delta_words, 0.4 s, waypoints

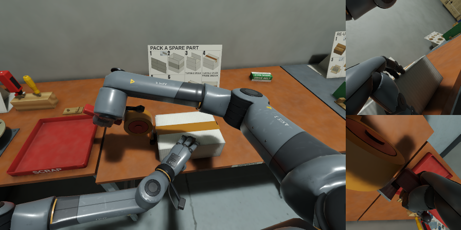R -248 420 448, -29 25 92, -44 82 -36, 0, tips 31 73 97, 26 73 115, 6 31 74, -11 23 73. L 64 543 315, 37 75 54, -41 66 -63, 89, tips 17 6 124, 28 -99 125, 6 -99 124, -17 -100 121. Base. Head -14 46. Camera 1444, 0 72 70, 100 0 0

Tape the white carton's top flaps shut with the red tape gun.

R right 41 up 25 away 8 tipnear 2 tipleft 10t502518478i499490497m500502498r500499498 L left 2 down 14 tipnear 2 tipleft 1 close 15t500500500i499512502m500517500r500501500 B500500500
